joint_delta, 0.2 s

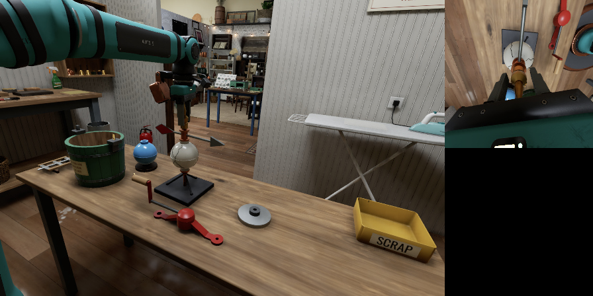R joints -25 -1 92 0 89 -102, 590 251 283, 0 0 -100, -80 -60 0, 46. Camera 206 -389 471, 62 69 -36, 76 -65 5

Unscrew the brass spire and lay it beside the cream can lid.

R501500501501501834500
